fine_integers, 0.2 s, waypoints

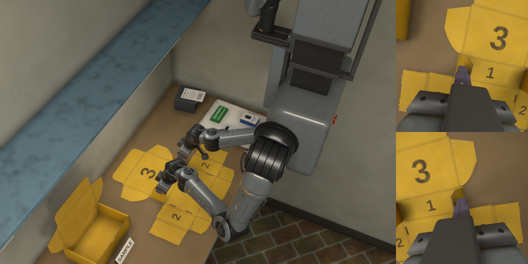R 483 -98 63, 37 -1 -93, -3 -100 0, 0. L 481 106 63, 38 2 -93, 4 -100 -1, 0. Base. Camera -88 1005 1603, 27 -61 -74, -91 -42 2
48266,-9787,6293,30756,-463,5959,0,48123,10639,6292,-30681,-538,-5986,0,0,0,0

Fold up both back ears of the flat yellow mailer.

48201,-7523,4294,30774,-456,5943,0,48048,8379,4392,-30698,-543,-5990,7,1,-5,0
